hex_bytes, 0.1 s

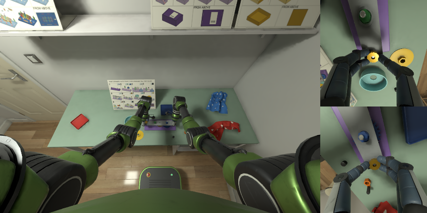R 123 922 426, -1 100 0, 26 0 97, 18, tips 0 -18 145, 12 16 146, -12 18 147. L -125 922 427, -1 100 1, -26 1 -96, 18, tips 0 18 145, 12 -18 146, -12 -15 146. Base. Head 0 57. Camera 1796, 0 84 54, 100 0 0

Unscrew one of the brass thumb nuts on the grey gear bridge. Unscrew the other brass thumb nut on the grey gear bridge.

7FE8018058038035DEFA58008008008008008008008008008007FE7FA8037F85E0F9D800800800800800800800800800800800800800800
